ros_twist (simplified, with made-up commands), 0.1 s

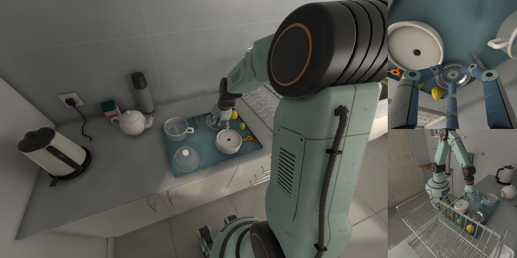R 471 -89 118, 19 0 -98, 93 32 18, 37, tips 0 -28 146, 23 13 147, -23 13 147. Base. Camera 45 185 675, 60 -21 -77, -33 -95 0

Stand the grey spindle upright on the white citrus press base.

twist: {linear: {x: 0.185, y: 0.135, z: -0.059}, angular: {x: 0.04, y: 0.51, z: 0.47}}
gripper: {position: 0.040}
thumb: {thumb_x: 0.000, thumb_y: 0.000, thumb_z: 0.000}
index: {index_x: 0.000, index_y: 0.000, index_z: 0.000}
middle: {middle_x: 0.000, middle_y: 0.000, middle_z: 0.000}
cmd_vel: {linear: {x: 0.000, y: 0.000}, angular: {z: 0.00}}
